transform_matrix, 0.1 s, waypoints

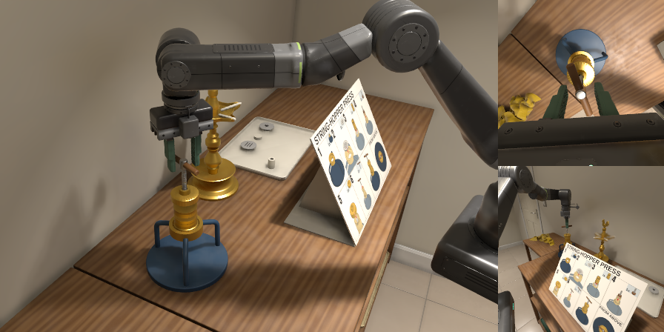R 609 451 1093, 0 0 -100, -35 -94 0, 40. Base. Camera 16 980 1596, 53 -66 -54, -76 -65 4
matrix: 0.935 -0.354 -0.001 0.609 -0.354 -0.935 0.000 0.451 -0.001 0.000 -1.000 1.093; gripper: 0.040
base: 0.000 0.000 0.000

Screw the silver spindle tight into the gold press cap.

matrix: 0.939 -0.344 -0.001 0.609 -0.344 -0.939 0.000 0.451 -0.001 0.001 -1.000 1.094
base: 0.000 -0.001 0.000
